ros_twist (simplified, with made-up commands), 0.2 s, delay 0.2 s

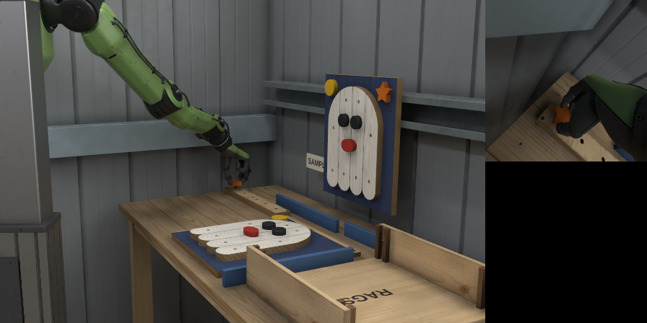R 552 -535 50, 0 -1 -100, 59 -81 0, 27, tips 15 25 124, 25 68 125, 6 65 125, -10 41 57. Base. Camera -1381 -568 486, 98 0 -19, 0 -100 0

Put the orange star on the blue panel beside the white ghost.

twist: {linear: {x: -0.181, y: -0.127, z: 0.022}, angular: {x: -0.25, y: 0.07, z: -0.20}}
gripper: {position: 0.011}
thumb: {thumb_x: 0.000, thumb_y: 0.000, thumb_z: 0.000}
index: {index_x: 0.000, index_y: 0.000, index_z: 0.000}
middle: {middle_x: 0.000, middle_y: 0.000, middle_z: 0.000}
ring: {ring_x: 0.000, ring_y: 0.000, ring_z: 0.000}
cmd_vel: {linear: {x: 0.000, y: 0.000}, angular: {z: 0.00}}
